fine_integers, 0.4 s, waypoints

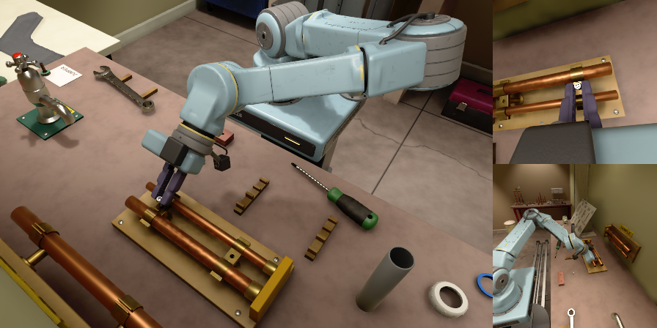R 587 104 77, 76 0 -66, -1 -100 -2, 9. Camera 783 394 530, -55 -37 -75, -59 81 3
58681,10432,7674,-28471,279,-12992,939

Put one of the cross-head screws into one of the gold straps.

58693,10480,7025,-28327,868,-12798,0
